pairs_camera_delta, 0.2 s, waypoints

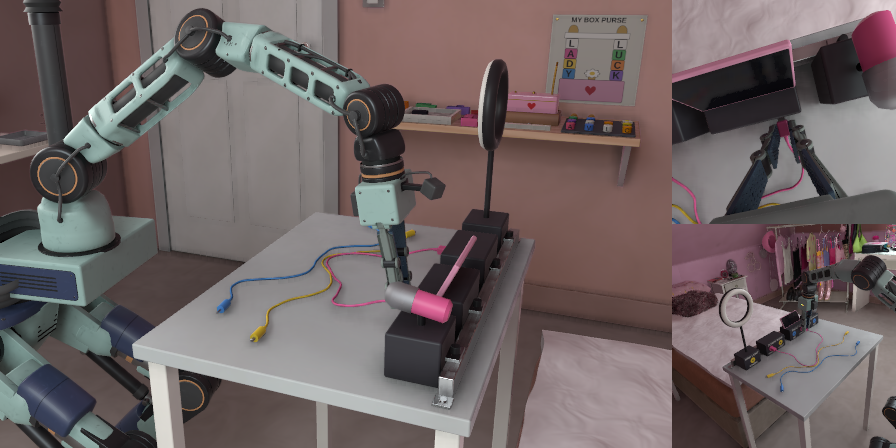R 99 104 1022, 16 95 28, -37 32 -87, 17. Base. Camera 488, 0 -94 -33

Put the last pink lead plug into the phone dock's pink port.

position x=+12 y=+0 z=-5 rotation rx=-0.2 ry=+0.1 rz=-0.3 grip=-17 | base forward=+0 left=+0 turn_left=+0.0
